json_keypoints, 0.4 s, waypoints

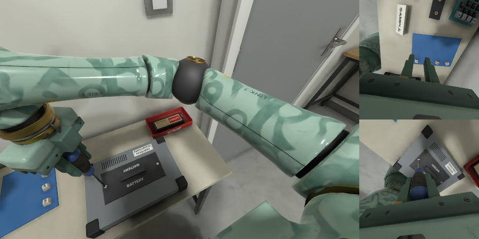R 398 94 204, -2 -5 -100, 85 -53 1, 29. L 444 364 169, 1 -2 -100, 100 0 1, 24. Base. Camera 166 -36 504, 61 -31 -73, -45 -89 0
{"right": {"points": [400.2, 100.3, 323.5, 376.9, 107.1, 203.4, 418.8, 81.2, 203.9]}, "left": {"points": [443.1, 366.1, 288.9, 465.9, 364.2, 169.1, 422.1, 364.0, 168.8]}, "base": [0.0, 0.0, 0.000]}

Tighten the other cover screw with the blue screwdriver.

{"right": {"points": [398.8, 100.8, 319.9, 388.7, 95.6, 200.0, 408.9, 92.7, 200.1]}, "left": {"points": [443.1, 365.9, 288.8, 465.9, 364.0, 169.0, 422.1, 363.9, 168.7]}, "base": [0.0, 0.2, 0.000]}
